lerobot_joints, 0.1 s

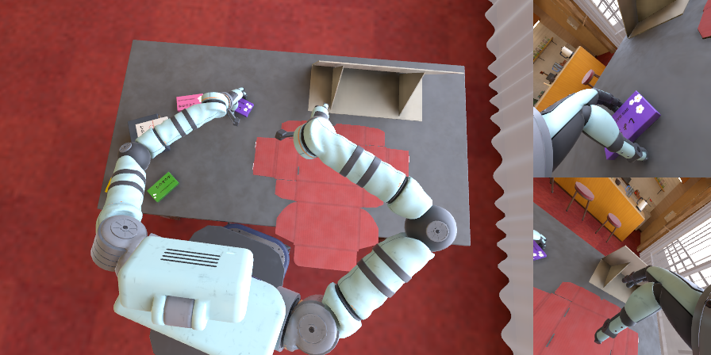R joints 104 54 -76 109 -140 97 -129, 522 -81 1076, 0 0 -100, 100 0 0, 81, tips 13 -10 103, 18 89 104, 3 90 105. L joints 49 40 -43 78 53 -65 52, 619 213 790, 1 0 -100, -99 13 -1, 74, tips 13 6 104, 18 -81 106, 4 -79 104. Torso joints 238. Base. Camera 189 -88 1886, 19 9 -98, 36 -93 -2
{"right_j1.pos": 104.4, "right_j2.pos": 54.4, "right_j3.pos": -76.4, "right_j4.pos": 109.1, "right_j5.pos": -140.2, "right_j6.pos": 96.8, "right_j7.pos": -129.1, "right_grip.pos": 100, "right_thumb_x.pos": 12.6, "right_thumb_y.pos": -10.3, "right_thumb_z.pos": 103.3, "right_index_x.pos": 17.8, "right_index_y.pos": 89.0, "right_index_z.pos": 104.3, "right_middle_x.pos": 3.4, "right_middle_y.pos": 89.6, "right_middle_z.pos": 105.3, "left_j1.pos": 49.0, "left_j2.pos": 40.0, "left_j3.pos": -43.0, "left_j4.pos": 77.5, "left_j5.pos": 53.3, "left_j6.pos": -65.1, "left_j7.pos": 52.4, "left_grip.pos": 92, "left_thumb_x.pos": 12.7, "left_thumb_y.pos": 6.2, "left_thumb_z.pos": 103.6, "left_index_x.pos": 18.0, "left_index_y.pos": -81.2, "left_index_z.pos": 105.5, "left_middle_x.pos": 3.6, "left_middle_y.pos": -79.3, "left_middle_z.pos": 104.1, "t1.pos": 237.5, "forward.pos": 0.0, "left.pos": 0.0, "turn_left.pos": 0.0}

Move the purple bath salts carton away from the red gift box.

{"right_j1.pos": 104.4, "right_j2.pos": 54.3, "right_j3.pos": -76.4, "right_j4.pos": 108.7, "right_j5.pos": -140.1, "right_j6.pos": 96.8, "right_j7.pos": -129.3, "right_grip.pos": 100, "right_thumb_x.pos": 12.6, "right_thumb_y.pos": -10.3, "right_thumb_z.pos": 103.3, "right_index_x.pos": 17.8, "right_index_y.pos": 89.0, "right_index_z.pos": 104.3, "right_middle_x.pos": 3.4, "right_middle_y.pos": 89.6, "right_middle_z.pos": 105.3, "left_j1.pos": 49.1, "left_j2.pos": 39.5, "left_j3.pos": -43.3, "left_j4.pos": 76.3, "left_j5.pos": 53.8, "left_j6.pos": -64.8, "left_j7.pos": 51.7, "left_grip.pos": 96, "left_thumb_x.pos": 12.7, "left_thumb_y.pos": 7.4, "left_thumb_z.pos": 103.4, "left_index_x.pos": 18.3, "left_index_y.pos": -81.5, "left_index_z.pos": 105.5, "left_middle_x.pos": 3.5, "left_middle_y.pos": -81.7, "left_middle_z.pos": 105.1, "t1.pos": 237.1, "forward.pos": 0.0, "left.pos": 0.0, "turn_left.pos": 0.0}
